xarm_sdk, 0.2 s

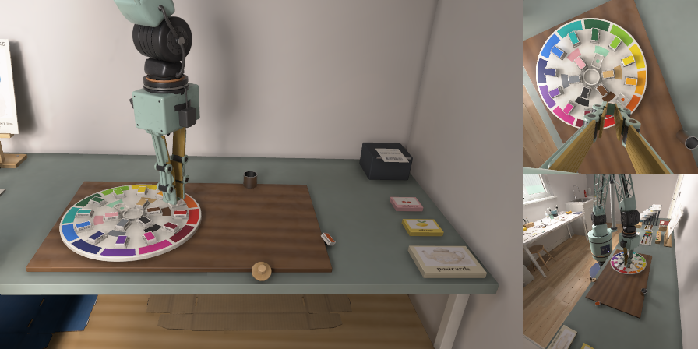R 649 -33 81, 1 -2 -100, 99 15 1, 18. Base. Camera 68 -699 566, 72 53 -45, 61 -79 5
arm.set_servo_cartesian([648.8, -33.1, 80.8, 179.5, 1.0, 98.8])
arm.set_gripper_position(87)
base.move(0.0, 0.0, 0.0)

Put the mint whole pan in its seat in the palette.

arm.set_servo_cartesian([618.1, 13.8, 80.8, 179.7, -0.1, 94.3])
arm.set_gripper_position(61)
base.move(-0.1, 0.2, 0.0)
